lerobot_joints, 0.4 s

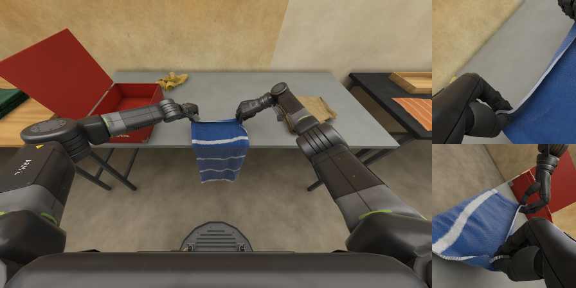R joints 68 14 -46 26 98 -78 -111, 631 -130 73, 27 25 -93, -23 95 19, 0, tips 15 41 125, 22 51 126, 4 51 127, -12 47 122, -28 49 109. L joints 76 32 -94 79 44 -35 48, 631 109 74, 19 -8 -98, -91 37 -21, 0, tips 14 -43 124, 22 -53 126, 5 -55 127, -13 -47 121, -28 -49 110. Torso joints 317. Base. Head 0 52. Camera 78 0 600, 60 0 -80, 0 -100 0
{"right_j1.pos": 67.8, "right_j2.pos": 14.2, "right_j3.pos": -45.7, "right_j4.pos": 26.5, "right_j5.pos": 98.1, "right_j6.pos": -78.3, "right_j7.pos": -111.2, "right_grip.pos": 0, "right_thumb_x.pos": 14.6, "right_thumb_y.pos": 40.9, "right_thumb_z.pos": 124.7, "right_index_x.pos": 21.9, "right_index_y.pos": 51.1, "right_index_z.pos": 125.9, "right_middle_x.pos": 4.1, "right_middle_y.pos": 51.1, "right_middle_z.pos": 127.3, "right_ring_x.pos": -12.4, "right_ring_y.pos": 47.2, "right_ring_z.pos": 122.0, "right_little_x.pos": -28.0, "right_little_y.pos": 48.8, "right_little_z.pos": 109.0, "left_j1.pos": 76.3, "left_j2.pos": 32.5, "left_j3.pos": -94.1, "left_j4.pos": 78.9, "left_j5.pos": 44.1, "left_j6.pos": -34.9, "left_j7.pos": 48.2, "left_grip.pos": 0, "left_thumb_x.pos": 14.5, "left_thumb_y.pos": -43.0, "left_thumb_z.pos": 123.8, "left_index_x.pos": 21.6, "left_index_y.pos": -52.7, "left_index_z.pos": 126.4, "left_middle_x.pos": 5.1, "left_middle_y.pos": -54.7, "left_middle_z.pos": 127.4, "left_ring_x.pos": -12.8, "left_ring_y.pos": -46.8, "left_ring_z.pos": 121.2, "left_little_x.pos": -27.8, "left_little_y.pos": -48.9, "left_little_z.pos": 109.6, "t1.pos": 316.6, "forward.pos": 0.0, "left.pos": 0.0, "turn_left.pos": 0.0, "pan.pos": 0.1, "tilt.pos": 51.5}

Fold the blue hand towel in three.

{"right_j1.pos": 68.2, "right_j2.pos": 13.8, "right_j3.pos": -45.7, "right_j4.pos": 25.4, "right_j5.pos": 98.1, "right_j6.pos": -78.4, "right_j7.pos": -111.7, "right_grip.pos": 0, "right_thumb_x.pos": 21.3, "right_thumb_y.pos": 82.5, "right_thumb_z.pos": 100.2, "right_index_x.pos": 18.1, "right_index_y.pos": 25.4, "right_index_z.pos": 112.9, "right_middle_x.pos": 5.8, "right_middle_y.pos": 35.7, "right_middle_z.pos": 118.2, "right_ring_x.pos": -12.2, "right_ring_y.pos": 47.4, "right_ring_z.pos": 121.7, "right_little_x.pos": -27.8, "right_little_y.pos": 49.5, "right_little_z.pos": 109.0, "left_j1.pos": 76.4, "left_j2.pos": 32.2, "left_j3.pos": -94.2, "left_j4.pos": 78.3, "left_j5.pos": 44.6, "left_j6.pos": -34.8, "left_j7.pos": 47.8, "left_grip.pos": 0, "left_thumb_x.pos": 20.5, "left_thumb_y.pos": -81.8, "left_thumb_z.pos": 100.9, "left_index_x.pos": 18.3, "left_index_y.pos": -26.2, "left_index_z.pos": 113.2, "left_middle_x.pos": 4.8, "left_middle_y.pos": -38.2, "left_middle_z.pos": 118.6, "left_ring_x.pos": -12.8, "left_ring_y.pos": -46.8, "left_ring_z.pos": 121.2, "left_little_x.pos": -27.8, "left_little_y.pos": -49.3, "left_little_z.pos": 109.5, "t1.pos": 316.6, "forward.pos": 43.2, "left.pos": 0.0, "turn_left.pos": 0.1, "pan.pos": 0.0, "tilt.pos": 51.4}
